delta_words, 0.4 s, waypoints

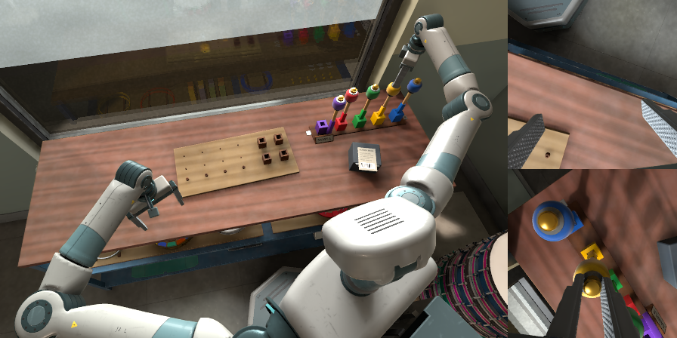R 592 908 926, 0 100 0, -51 0 -86, 22. L -313 924 354, 0 100 0, -78 0 -62, 128. Base. Camera 1176, -1 87 49, 100 1 0

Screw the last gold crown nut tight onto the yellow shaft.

R cw 35 open 10 L right 0 tipaway 0 B500501500
